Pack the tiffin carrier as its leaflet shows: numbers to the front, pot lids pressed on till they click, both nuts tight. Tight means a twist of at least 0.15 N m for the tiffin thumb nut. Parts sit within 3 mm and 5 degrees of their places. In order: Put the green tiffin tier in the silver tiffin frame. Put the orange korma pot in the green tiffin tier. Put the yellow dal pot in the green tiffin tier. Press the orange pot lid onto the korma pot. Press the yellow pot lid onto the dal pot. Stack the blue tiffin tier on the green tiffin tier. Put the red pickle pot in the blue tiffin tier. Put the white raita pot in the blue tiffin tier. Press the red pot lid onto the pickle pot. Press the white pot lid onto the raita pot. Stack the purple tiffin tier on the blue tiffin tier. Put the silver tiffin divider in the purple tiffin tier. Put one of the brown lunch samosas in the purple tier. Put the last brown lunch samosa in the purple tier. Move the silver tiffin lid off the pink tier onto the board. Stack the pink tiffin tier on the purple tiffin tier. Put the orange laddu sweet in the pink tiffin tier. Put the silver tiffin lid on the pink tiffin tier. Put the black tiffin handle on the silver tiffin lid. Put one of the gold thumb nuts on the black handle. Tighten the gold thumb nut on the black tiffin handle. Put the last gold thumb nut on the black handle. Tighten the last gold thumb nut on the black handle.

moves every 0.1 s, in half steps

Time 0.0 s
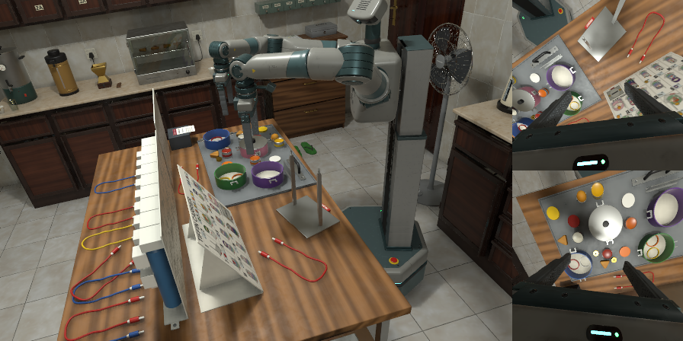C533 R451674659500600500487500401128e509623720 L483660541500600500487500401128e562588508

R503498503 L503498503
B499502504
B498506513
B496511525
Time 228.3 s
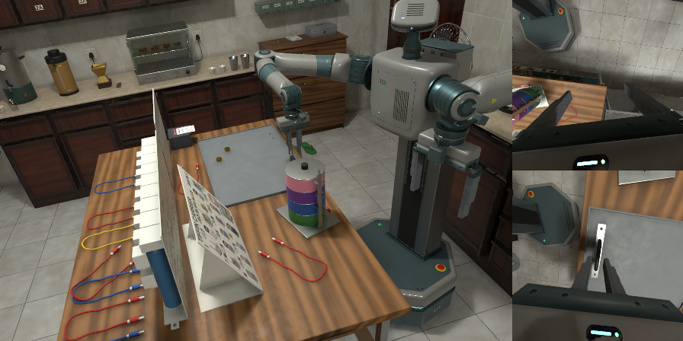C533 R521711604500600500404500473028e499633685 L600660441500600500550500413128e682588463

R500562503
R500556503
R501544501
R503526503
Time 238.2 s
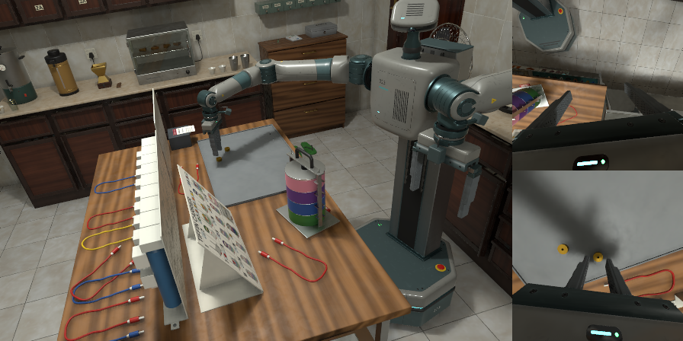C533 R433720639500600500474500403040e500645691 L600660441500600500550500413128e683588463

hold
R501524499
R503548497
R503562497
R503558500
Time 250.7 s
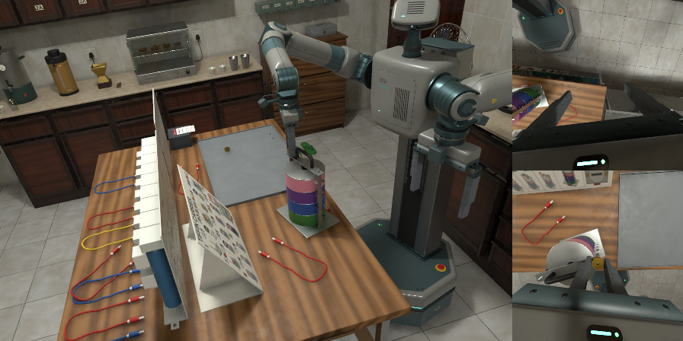C533 R515673541500600500482500598031e511593626 L600660441500600500550500413128e683587462

R500500503500356500500e482542498
R500498503500356500500
R500498503500356500500
R501498504500354500500
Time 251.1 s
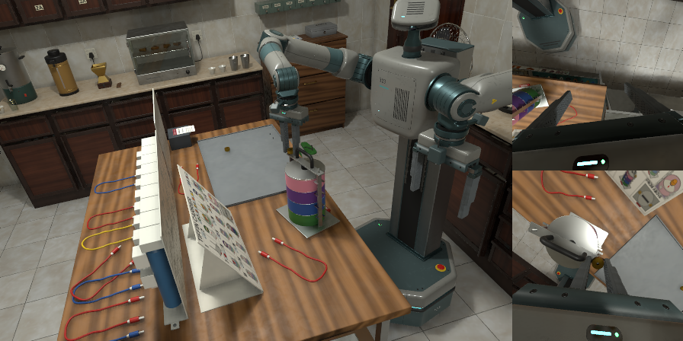C533 R515673541500600500417500556031e508600626 L600660441500600500550500413128e683587462

R501498504500354500500
R500498503500356500500e487534495
R501498501500356500500
R501500501500356500500
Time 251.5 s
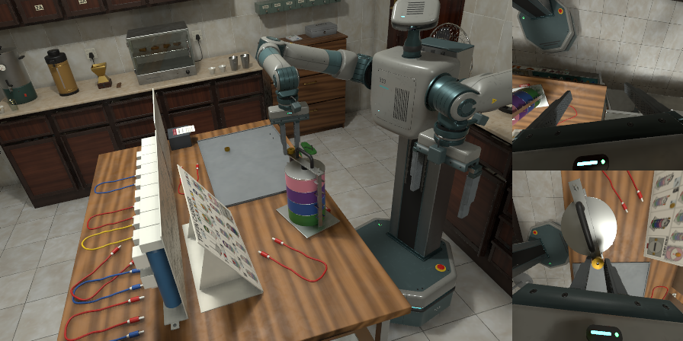C533 R515672541500600500401500489031e505605626 L600660441500600500550500413128e683587462

R503500503500356500500
R501500504500356500500
R501498504500356500500e492530494
R500498503500354500500
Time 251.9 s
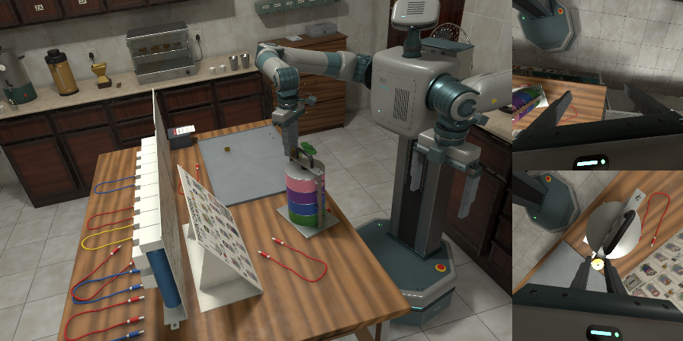C533 R515673541500600500447500415031e504610626 L600660441500600500550500413128e683587462

R500498503500354500500
R500498503500354500500
R501500504500356500500e496524493
R503498503500356500500
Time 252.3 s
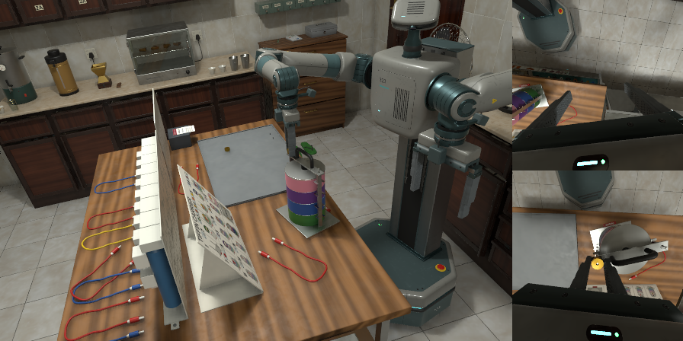C533 R515673541500600500515500401031e502615625 L600660441500600500550500413128e683587462

R501498504500356500500
R501498501500356500500
R500498503500356500500
R501500504500380500500
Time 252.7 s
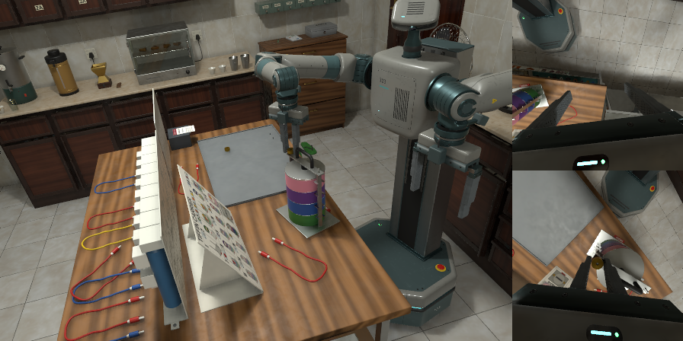C533 R515672541500600500587500450031e502618625 L600660441500600500550500413128e683587462

R501500504500422500500
hold
hold
hold
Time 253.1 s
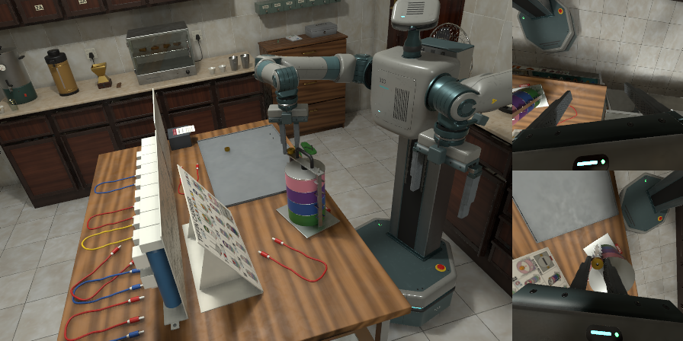C533 R515673541501600500598500481031e501620624 L600660441500600500550500413128e683587462

R501498501
hold
R500498503500500500469
hold
hold
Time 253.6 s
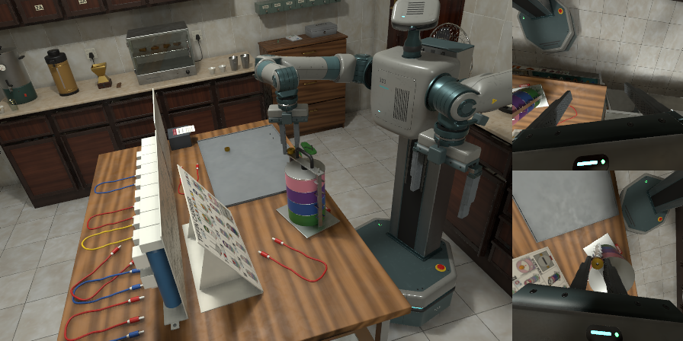C533 R515673541500600500598500482031e502620624 L600660441500600500550500413128e683587462

hold
R503498503
hold
R503498503500506500500
R503498503500544500500e503488497
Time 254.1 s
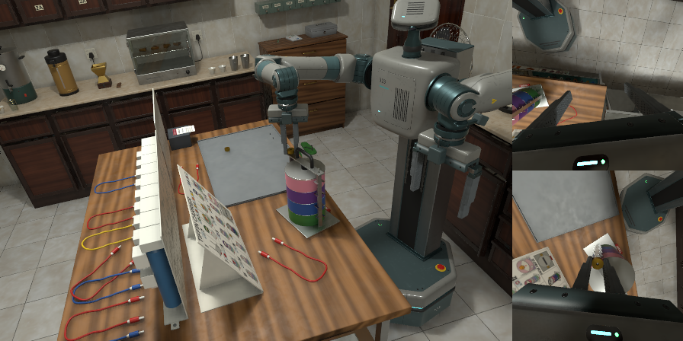C533 R515673541500600500598500481026e502620624 L600660441500600500550500413128e683587462

R503498503500586500500
R503498503500620500500
R503498503500636500500
R503498503500642500500
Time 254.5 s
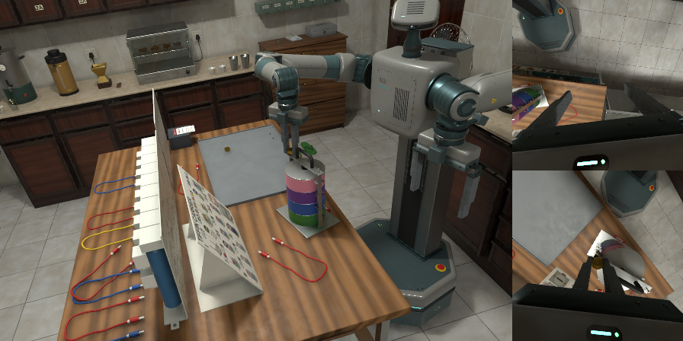C533 R515673541500600500574500433025e502617625 L600660441500600500550500413128e683587462

R503498503500644500500e506478500
R503498503500644500500
R503498503500644500500
R503498503500644500500
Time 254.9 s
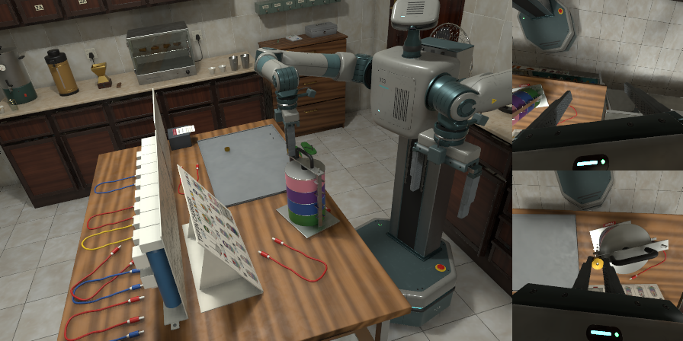C533 R515673541500600500504500400025e503613625 L600660441500600500550500413128e683587462

R503498503500646500500e509472497
R503498503500646500500
R503498503500646500500
R503498503500644500500
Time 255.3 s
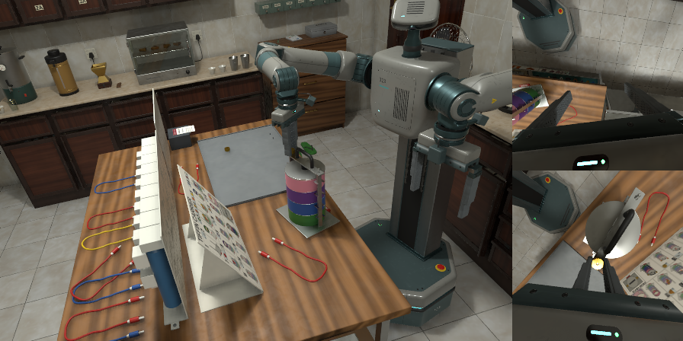C533 R515673541500600500430500428025e504609626 L600660441500600500550500413128e683587462

R503498503500644500500
R503498503501644499500e513470496
R503498503501644499500
R503498503501644499500
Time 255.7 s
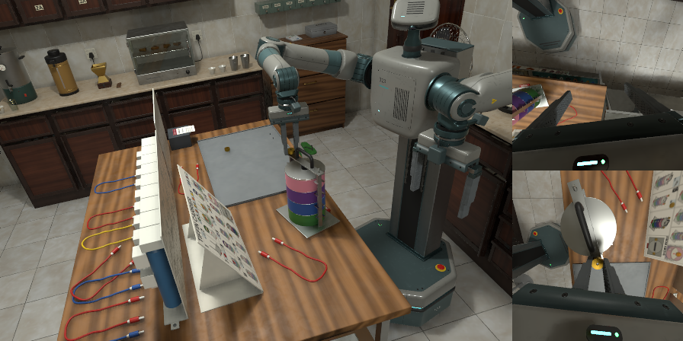C533 R515673541500600500400500500025e506604626 L600660441500600500550500413128e683587462

R503496503500644500500
R503496503500646500500
R503496503500646500500e519464494
R503496503500646500500
